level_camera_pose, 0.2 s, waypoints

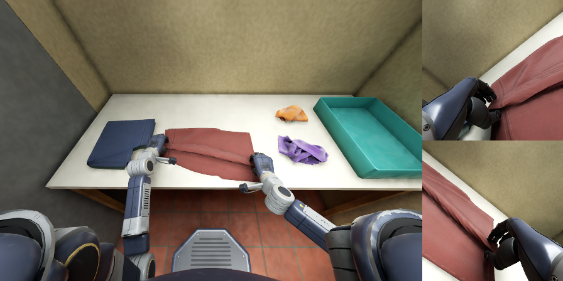R 195 593 325, 0 89 45, 0 -45 89, 26, tips 16 27 124, 21 69 126, 5 68 126, -13 71 123, -29 72 110. L -232 593 433, 0 89 45, -1 45 -89, 27, tips 15 -27 124, 21 -68 126, 3 -69 125, -14 -72 123, -29 -72 110. Base. Head 0 52. Camera 620, 0 79 62, 100 0 0
R549648331500589545500455589026t500500500i500500500m500500500r500500500l500500500 L442648358500589545499545411027t500500500i500500500m500500500r500500500l500500500 B500500500 E500500

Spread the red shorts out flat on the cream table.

R549648331500590544500456590045t499491500i500506500m498508500r501505498l502506499 L442648358500590544499544410046t500510500i500492499m501493500r501496498l502494499 E497501
